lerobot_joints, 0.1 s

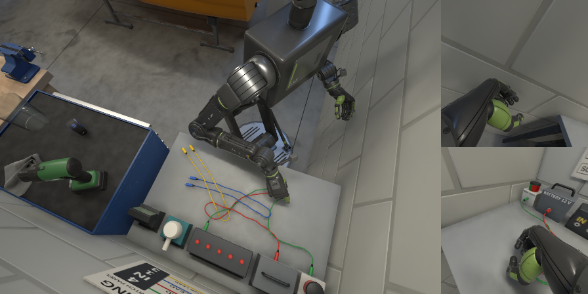R joints -26 28 -4 131 4 -59 68, 352 -242 36, 25 37 -89, 83 -56 0, 7, tips 18 31 105, 18 64 106, 6 43 73, -10 40 65, -21 39 59. L joints -55 14 -2 137 -9 -20 100, 274 185 80, 61 -66 -45, -66 -73 18, 27, tips 15 -26 124, 21 -68 126, 4 -68 126, -12 -68 122, -28 -71 109. Torso joints 474. Base. Camera 346 -519 954, -34 19 -92, 62 78 -7
{"right_j1.pos": -26.0, "right_j2.pos": 27.7, "right_j3.pos": -4.1, "right_j4.pos": 131.3, "right_j5.pos": 3.6, "right_j6.pos": -59.4, "right_j7.pos": 67.7, "right_grip.pos": 8, "right_thumb_x.pos": 17.7, "right_thumb_y.pos": 31.1, "right_thumb_z.pos": 105.3, "right_index_x.pos": 17.9, "right_index_y.pos": 63.9, "right_index_z.pos": 106.4, "right_middle_x.pos": 6.3, "right_middle_y.pos": 43.3, "right_middle_z.pos": 72.7, "right_ring_x.pos": -9.9, "right_ring_y.pos": 40.5, "right_ring_z.pos": 65.0, "right_little_x.pos": -21.4, "right_little_y.pos": 39.3, "right_little_z.pos": 58.7, "left_j1.pos": -54.6, "left_j2.pos": 13.8, "left_j3.pos": -1.9, "left_j4.pos": 136.8, "left_j5.pos": -9.1, "left_j6.pos": -20.1, "left_j7.pos": 99.7, "left_grip.pos": 28, "left_thumb_x.pos": 15.0, "left_thumb_y.pos": -26.0, "left_thumb_z.pos": 124.3, "left_index_x.pos": 21.0, "left_index_y.pos": -67.8, "left_index_z.pos": 125.6, "left_middle_x.pos": 4.1, "left_middle_y.pos": -67.8, "left_middle_z.pos": 125.6, "left_ring_x.pos": -12.4, "left_ring_y.pos": -68.2, "left_ring_z.pos": 121.7, "left_little_x.pos": -27.6, "left_little_y.pos": -70.6, "left_little_z.pos": 109.2, "t1.pos": 474.3, "forward.pos": 0.0, "left.pos": 0.0, "turn_left.pos": 0.0}

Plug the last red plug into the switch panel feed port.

{"right_j1.pos": -21.1, "right_j2.pos": 23.7, "right_j3.pos": -9.6, "right_j4.pos": 127.3, "right_j5.pos": -3.1, "right_j6.pos": -63.1, "right_j7.pos": 67.2, "right_grip.pos": 12, "right_thumb_x.pos": 17.2, "right_thumb_y.pos": 27.9, "right_thumb_z.pos": 106.6, "right_index_x.pos": 17.0, "right_index_y.pos": 66.5, "right_index_z.pos": 107.9, "right_middle_x.pos": 6.3, "right_middle_y.pos": 43.3, "right_middle_z.pos": 74.3, "right_ring_x.pos": -9.9, "right_ring_y.pos": 40.6, "right_ring_z.pos": 65.8, "right_little_x.pos": -21.4, "right_little_y.pos": 39.4, "right_little_z.pos": 59.5, "left_j1.pos": -54.8, "left_j2.pos": 13.8, "left_j3.pos": -1.9, "left_j4.pos": 136.9, "left_j5.pos": -9.2, "left_j6.pos": -19.9, "left_j7.pos": 99.7, "left_grip.pos": 28, "left_thumb_x.pos": 15.1, "left_thumb_y.pos": -25.7, "left_thumb_z.pos": 124.4, "left_index_x.pos": 20.9, "left_index_y.pos": -68.6, "left_index_z.pos": 125.4, "left_middle_x.pos": 4.1, "left_middle_y.pos": -67.2, "left_middle_z.pos": 125.1, "left_ring_x.pos": -12.5, "left_ring_y.pos": -68.2, "left_ring_z.pos": 121.7, "left_little_x.pos": -27.4, "left_little_y.pos": -70.0, "left_little_z.pos": 109.2, "t1.pos": 474.3, "forward.pos": 0.1, "left.pos": -0.1, "turn_left.pos": 0.0}
